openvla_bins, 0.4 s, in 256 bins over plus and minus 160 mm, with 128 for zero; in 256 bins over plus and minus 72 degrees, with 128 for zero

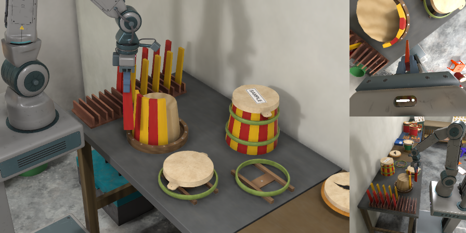R -153 -93 1673, -6 89 46, 6 46 -89, 10. Camera 1071, 1 -84 -54

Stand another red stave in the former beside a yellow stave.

204 143 107 128 97 107 0
